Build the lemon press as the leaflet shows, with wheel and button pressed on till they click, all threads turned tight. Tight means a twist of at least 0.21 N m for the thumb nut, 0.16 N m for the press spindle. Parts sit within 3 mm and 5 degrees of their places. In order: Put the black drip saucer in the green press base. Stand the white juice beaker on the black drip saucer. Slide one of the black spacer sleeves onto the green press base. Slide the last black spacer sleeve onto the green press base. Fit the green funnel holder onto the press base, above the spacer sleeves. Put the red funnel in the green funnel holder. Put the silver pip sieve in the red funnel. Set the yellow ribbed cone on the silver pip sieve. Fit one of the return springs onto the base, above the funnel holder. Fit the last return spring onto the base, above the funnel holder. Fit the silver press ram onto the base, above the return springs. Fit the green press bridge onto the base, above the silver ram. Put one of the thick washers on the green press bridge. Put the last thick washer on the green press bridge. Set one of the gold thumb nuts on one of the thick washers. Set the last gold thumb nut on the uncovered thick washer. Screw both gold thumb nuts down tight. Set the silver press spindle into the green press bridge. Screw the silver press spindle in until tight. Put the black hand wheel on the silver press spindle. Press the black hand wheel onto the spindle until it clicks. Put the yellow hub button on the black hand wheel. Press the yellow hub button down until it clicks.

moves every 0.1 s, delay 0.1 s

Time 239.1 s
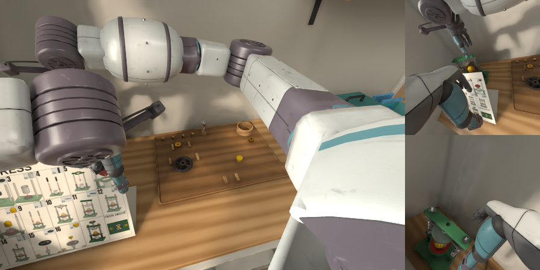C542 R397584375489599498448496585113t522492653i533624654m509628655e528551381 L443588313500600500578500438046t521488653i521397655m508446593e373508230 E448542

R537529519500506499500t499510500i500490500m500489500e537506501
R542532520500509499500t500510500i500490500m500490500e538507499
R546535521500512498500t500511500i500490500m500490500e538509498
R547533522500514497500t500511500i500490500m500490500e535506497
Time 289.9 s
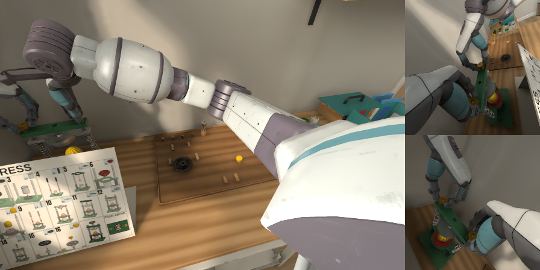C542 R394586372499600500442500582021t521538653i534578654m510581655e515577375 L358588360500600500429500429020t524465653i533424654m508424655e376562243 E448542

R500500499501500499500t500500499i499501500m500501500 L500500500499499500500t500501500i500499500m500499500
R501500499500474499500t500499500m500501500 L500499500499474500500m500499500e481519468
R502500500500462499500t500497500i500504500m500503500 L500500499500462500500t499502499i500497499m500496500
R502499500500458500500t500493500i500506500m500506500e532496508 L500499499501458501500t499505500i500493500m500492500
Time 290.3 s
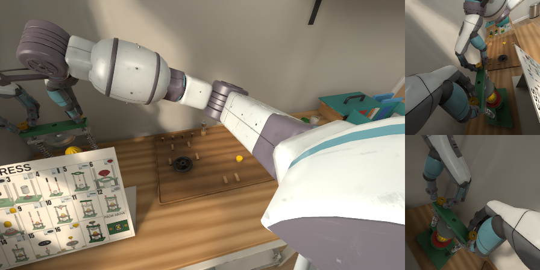C542 R394586371501600500435500576025t521536653i534580655m510583655e513577374 L358587360500600499436499423024t524467653i533422654m508422655e377560245 E448542

R502499501499456501500t500494500i500506499e530491508 L500500500501457500500t498504500i500491500m500492500e489531468
R502499502499456501500t501497500i500503500m500502500 L501500500501456500500t498501501i501493501m500495500e498533480
R501500503499456501500m499499500 L500501501501456500500i501498500m501499500
R500500503499456501500m499498500 L499500501501456501500t499499500
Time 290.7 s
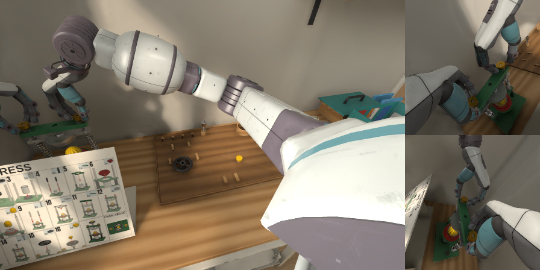C542 R394586372501600501402501521036t521530653i534586654m510588655e524574377 L358587360500600499496499400036t522470653i533413654m508414654e372572232 E448542

R500500502499455501500i500499500 L499501500501455501500i500502500
R500500501499454500500t500501500i500498500m500498500 L501501500501454500500t500497500i500500501m500502500
R499500502499453500500t500504500i500495500m500495500 L501500501500453500500t500495500i500503500m500505500
R499499502499453500500i500495500m500495500e462492494 L500500501499453501500i500505500m500505500
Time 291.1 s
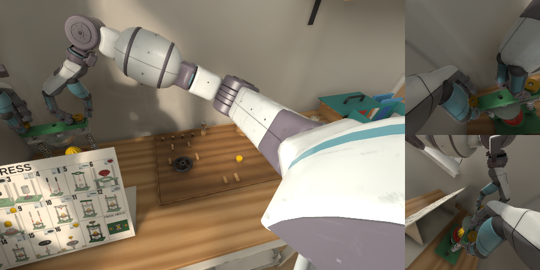C542 R395586372500600502411501455034t521531653i534585655m509585655e521574376 L358587360501600500560499420033t522468653i534414655m509415654e372575231 E448542

R499500501499467500500t500503500i500495500m500495500 L500499501500467502500t500496500i500505500m500505500
R499499500499486500500t500503500i500495500m501500500 L500499501500486502500t500501500i500505500m500505500
Ri500499500m500501500 Li500505500m500505500
Rt500503501 Li500505500m500505500
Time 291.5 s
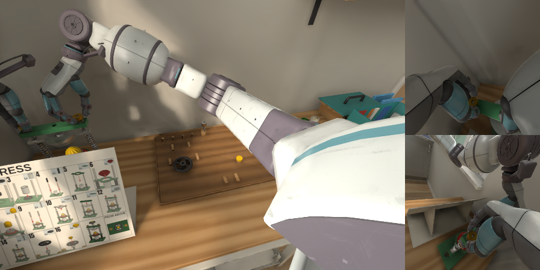C542 R394586372499600500434500424025t521535653i534579655m509581655e510573374 L358588360500600500586500448025t521467654i534421655m509422655e376575238 E448542

Rt500504501 Li500505500m500505500
Rt500501499i500498499m500498499 Lt500496499i500501499m500502499
R500500500500507499500t501509497i499493499m500494498 L501500500500508500500t501487497i499505498m499505497
R500501500500527499500t502518494i498489497m500490496 L502501500499527499500t502478494i498508497m499508496
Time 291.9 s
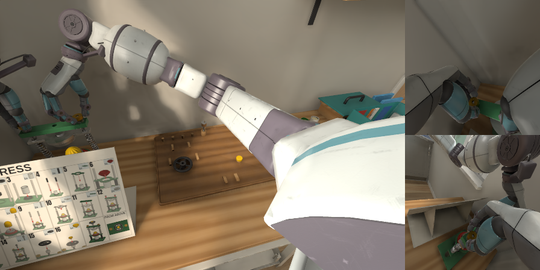C542 R394586372500600500433500425023t521537653i534579654m509582655e510572374 L358587360500600500585500447021t521466653i534424654m509425655e376574238 E448542

R500500500501543500500t502522493i498488497m500489496 L501500500499542499500t502482496i499507498m499507497e488502477
R500500500501547501500 L501500500500547500500t501483496i499507498m500508497
R500500499500546501500e525505503 L501500501501547499500t501480494i498509497m500509496
R500500499500545501500 L501500501501546498500t501479493i498510496m500511495
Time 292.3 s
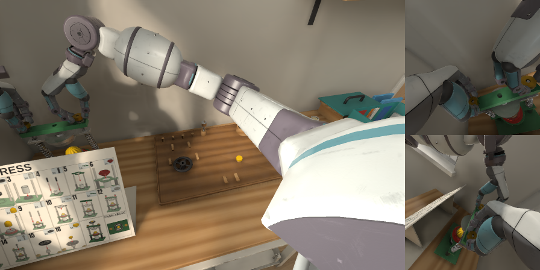C542 R394586372501600501403501477019t522539653i534577655m509579654e521574377 L358587360499600498540499408018t522463653i534424654m509425654e372575231 E448542

R499500499500545501500 L501500501501546499500e494480498
R499500500501545501500 L501500500500545499500i498510497e494468504
R499500500501544500500 L501500500500544499500
R499500500501544500500t502518494i498491497m499492497 L501500500500543498500t501482495i499508498m500509497
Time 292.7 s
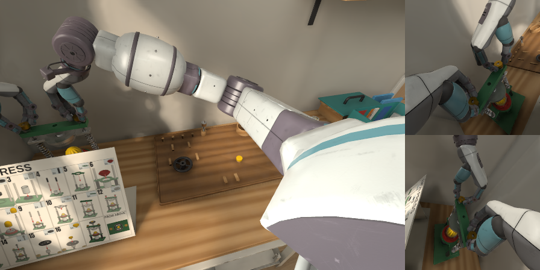C542 R394586372500600500410500543019t522539653i534577655m509579654e524575377 L358588360499600499473499404018t521463653i534424654m509425654e370567231 E448542

R499500500501542499500t501508498i499496499m500497499 L501499500500542499500t501493499i500503499m500504499
R499500500501540499500t500499500i500501500m501500500 L501500500499540500500t501500500i500500499m500501500
R499500500501534499500m500501500 L501500500499534500500t501500500i500499500m500500499
R500500500501507499500i500501500m500501500 L501500500499507500500t500500499i500499500m500499500e505490509
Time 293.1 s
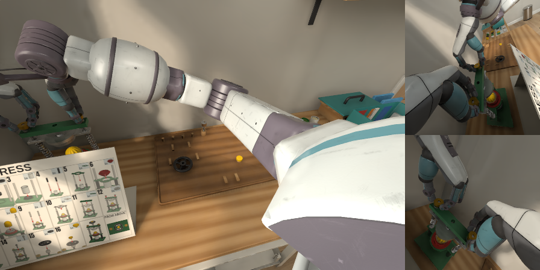C542 R393586372499600500451500587022t521537653i534578655m509580654e513576374 L358588360500600500423500437021t522466653i534424654m509425654e378559246 E448542

R501500499501477499500t500501500i500501500m500501500 L501500500499477501500t499500500i500499500m500498500
R502499499501463499500t500499500i500503500m500502500e532496509 L500500498499463501500t499500499i500497500m500497500
R502499500500458500500t500495500i500506500m500506500 L500499499500458500500t500504500i500493500m500493500
R501500501499456500500i500506500m500506500e529493507 L500500500501456500500t501505500m500492500
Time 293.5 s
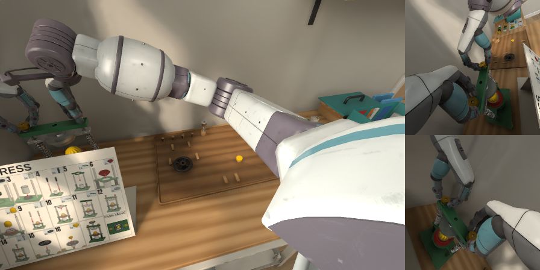C542 R394586372500600501426499567026t521535653i534580655m509583654e517575375 L358587360500600499446499416025t521468653i534421654m509422654e375561241 E448542

R501501502499456500500e523491506 L500501501501456500500t501503500e493528475
R501500502499456501500m500501500 L500501500501456500500t501500500i500498500e506540492
R501501502499456501500m500498500 L499501500501456500500t500498500e510535500
R500500502499456500500 L498499501501456501500
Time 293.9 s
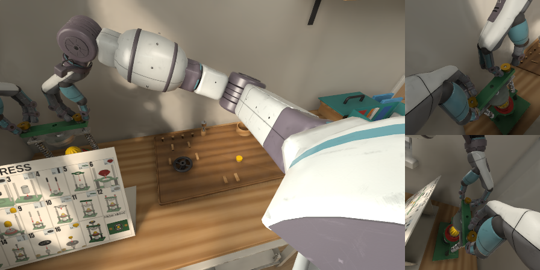C542 R394586372501600501400500509035t521531653i534586655m509587654e526572378 L358588360501600499509499400035t522471653i534415654m509415654e372573231 E448542

R500500501499455500500i500499500m500500501 L498499500500456502500t500500501i500499500
R499501501499454500500t500504500i500495500m500497500 L499501500500454501500t500497500i500502500m500504500
R499500502499453500500i500494500m500495500 L499500500500453501500t500495500i500503500
R499499501499461500500t500504500i500494500m500494500 L500499501500461502500t500495500i500503501m500505500
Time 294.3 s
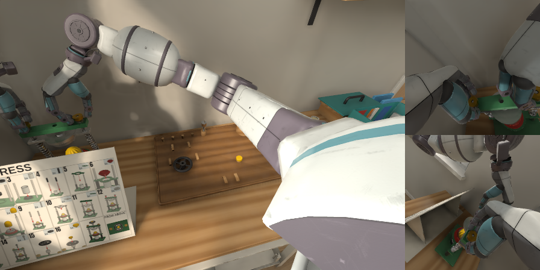C542 R394587373500600501417501445030t522533653i534583655m509585655e519572377 L358588360502600500569499427031t522468653i534416654m509417654e375578234 E448542

R499500500499479500500t500504500i500494500m500495500 L499499501500479502500t500496500i500503501m500505500
Ri500499499m500501499 Lt500501500i500504500m500505500
Rt500503500i499500499 L500498499499499501500i500506500m500505500
Ri499496499m500497499 Li500506500m500505500
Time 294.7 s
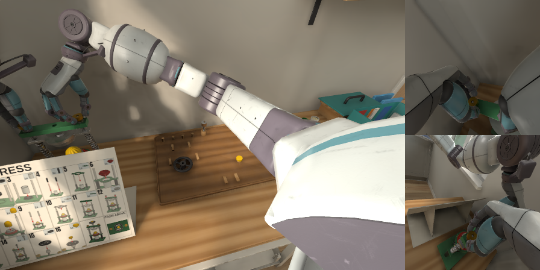C542 R394587373500600500435500424024t522537653i534579655m509582654e510572375 L358588360500600500585500448025t521467654i534420655m509423654e378577239 E448542

Rt501510497i499492498m499492498 Li499505500m500500499
R500500500500509500500 L500501500500509500500t500495499i499502499m500502499
R500500500500528499500t501511497i499492498m500493498 L501500500500528500500t501486497i499505498m500506497
R501500499500542500500t501513496i499492498m500493498e536501508 L501500500500541500500t502479495i499509497m499510497e487501477
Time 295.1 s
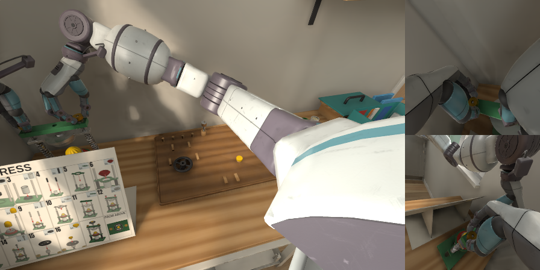C542 R394587372500600500427500432020t522538653i534577654m509580654e511572375 L358588360500600499579499439022t521467653i534424655m509424654e378577239 E448542

R501500499500545501500t501516496i498491498m500492498 L500499500500545500500t502477493i498511496m499511495
R501500499500544501500t502518495i498491498m499491497e525506503 L500499500501545499500
R500500500500544500500t503520494i498490497m499489496 L500500501501544498500t500478493i498513496m500511495
R500500499500544500500t504521493i498489496 L500499500501544499500i498512496m500511496e498489502
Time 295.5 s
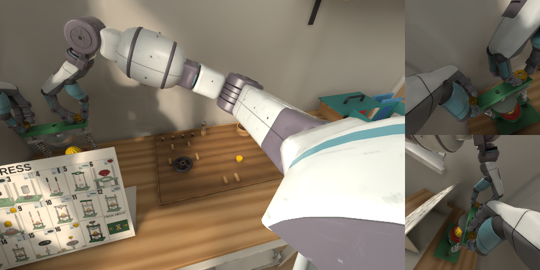C542 R394586372501600500400501492019t520539653i534576655m508579654e524573377 L358588360499600499525499403018t523464653i534424654m508426654e373577231 E448542

R500500499501544501500 L500499500500544499500e499479508
R500500499501544500500 L501500501500544499500e499468514
R500500499501545500500t503519494i498491497m500490496 L500499500500544499500t499480494i498510497m500509496
R499500499501543500500t501508498i499495499m500495499 L500499500500543499500t500491498i499504499m500504499e514470535
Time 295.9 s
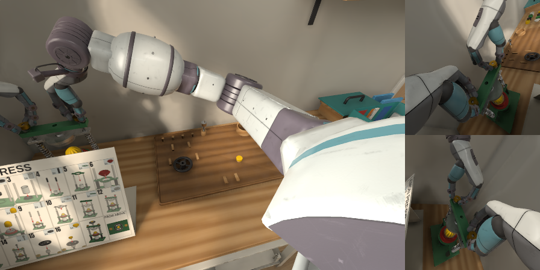C542 R394586372500600500416500555018t521539653i534576654m508579654e523573377 L358588360499600499460499408018t523464653i534425654m508426654e372568234 E448542

R499500499501540499500t500499500i500499500m500499500 L500499500500540499500t499500500i501500500m500499500
R499500500501536499500i500501500m500501500 L500500501499536500500t500501500i500499500
R500500499501512499500t500499500 L500500500499512500500
R501500499500483499500i500501500m500501500 L501499500499482500500t500501500m500499500
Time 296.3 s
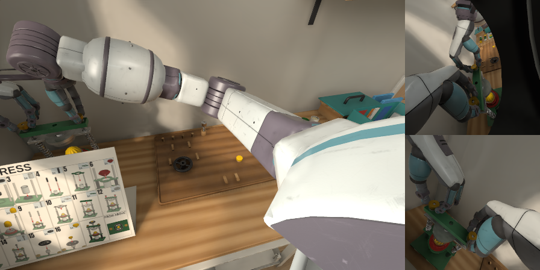C542 R393586372499600500457499590022t520536653i534577655m508581655e511574374 L358587361501600500418501443022t524467653i534423655m508425654e381556250 E448542

R502500499500466499500t500499500i500502500m500502500 L500500498499466501500t499500500i500498500m500498500
R501499499500460500500t500495500i500507500m500506500e532497507 L500499499500460501500t500504499i500493499m500493500e478524458
R501500500500457500500t500493500i499509500m500506500e531492507 L501501500500457500500t499506499i500491499m500491500e483524462
R502500502499456501500t501496500m501504500e526490506 L501501500501456500500t499504500i500494500e494533475
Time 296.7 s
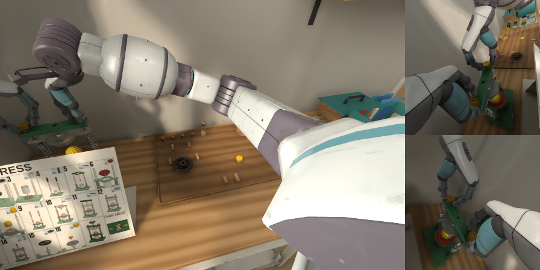C542 R394586372501600501419500559030t521533653i534582655m508585655e519574377 L358587360499600499456498410030t523469653i534418654m508420654e374564239 E448542

R502500502499456501500i500502500m501500500 L500502500501456500500t499500500e504540488
R501499503499456501500i500499500 L499501501501456500500t499497500
R500500502499456500500 L499500501501456501500m501499500
R499500501499456500500 L499499500500456501500
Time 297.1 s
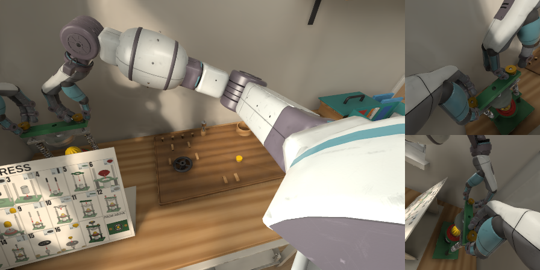C542 R394586372501600502400501497035t521530653i534586655m509586655e526571378 L358588360501600499520499402035t522470653i534414654m508415654e373576231 E448542

R499500501498455500500t500503500i500497500m500497500 L499500499500455501500t500498500i500503500m500503500
R499500502498453500500t500504500i500495500m500495500 L499500500500453501500t500497500i500504500m500505500
R499500501499457500500t500504500i500494500m500495500 L500500501500457501500t500497500i500504500m500505500
R499500500499474500500t500504500i500494500m500499500 L500500501500474502500t500497500i500505500m500505500
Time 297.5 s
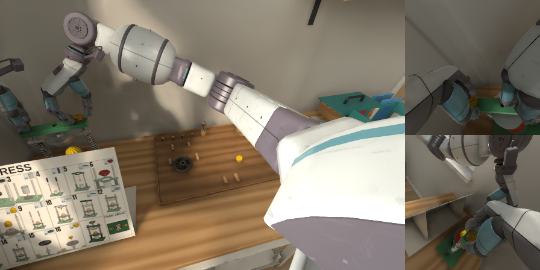C542 R394587373500600501424500435029t521533653i534582655m509582655e516571376 L358588360501600500577499436029t522468653i534417654m509418654e375577235 E448542

R499499500500490500500i500494500m500501500 Lt500502500i500505500m500505500
Rt500503501i500500499 L500499499499498501500i500505500m500505500
Rt500503500 Lt500501500i500505500m500505500
Rt500504499i499494499m500497499 Li500505500m500501500
